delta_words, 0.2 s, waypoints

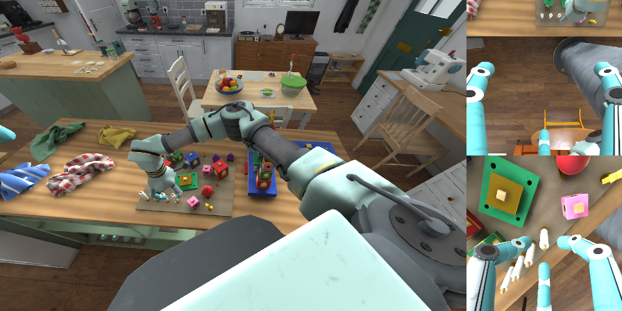R -245 568 291, 0 100 0, 8 0 -100, 43, tips 0 -29 147, 25 15 147, -26 15 147. L -383 139 119, 0 100 0, 90 0 44, 142, tips 0 82 147, 71 -41 147, -71 -41 147. Base. Head -26 49. Camera 670, 0 76 65, 100 0 0

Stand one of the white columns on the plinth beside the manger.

R left 1 down 20 tipaway 0 close 7t500503499i496497498m504498499 L right 0 B500500500 E501500
